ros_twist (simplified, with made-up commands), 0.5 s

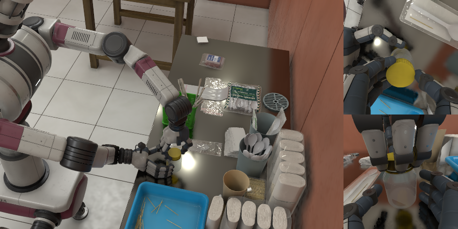R 667 23 37, 98 17 -10, 17 -99 0, 65, tips 0 -42 145, 23 41 147, 0 41 146, -23 40 147. L 685 29 93, 0 0 -100, 93 37 0, 44, tips 0 31 144, 23 -17 146, 0 -30 146, -23 -21 147. Camera 802 -919 1272, -10 69 -72, 98 19 5

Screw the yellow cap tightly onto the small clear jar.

right_twist: {linear: {x: 0.022, y: 0.003, z: 0.001}, angular: {x: 0.00, y: 0.00, z: 0.00}}
right_gripper: {position: 0.065}
right_thumb: {thumb_x: 0.000, thumb_y: 0.000, thumb_z: 0.000}
right_index: {index_x: 0.000, index_y: 0.000, index_z: 0.000}
right_middle: {middle_x: 0.000, middle_y: 0.000, middle_z: 0.000}
right_ring: {ring_x: 0.000, ring_y: 0.000, ring_z: 0.000}
left_twist: {linear: {x: 0.000, y: 0.000, z: 0.000}, angular: {x: 0.00, y: 0.00, z: 0.00}}
left_gripper: {position: 0.029}
left_thumb: {thumb_x: 0.000, thumb_y: 0.000, thumb_z: 0.000}
left_index: {index_x: 0.000, index_y: 0.000, index_z: 0.000}
left_middle: {middle_x: 0.000, middle_y: 0.000, middle_z: 0.000}
left_ring: {ring_x: 0.000, ring_y: 0.000, ring_z: 0.000}
